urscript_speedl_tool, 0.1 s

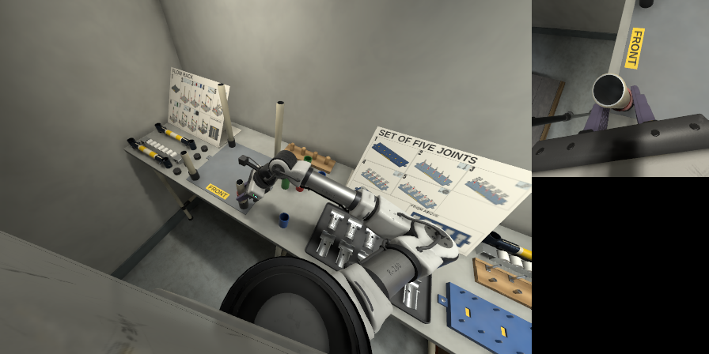R -88 533 363, -61 79 10, 17 0 99, 33. Base. Camera 621, 0 77 64, 100 0 0

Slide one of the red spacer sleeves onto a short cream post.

speedl(in_tool([-0.038, -0.006, 0.051, 0.00, 0.00, 0.00]), a=5)
rq_move(202)
set_base([0.000, 0.000, 0.00])
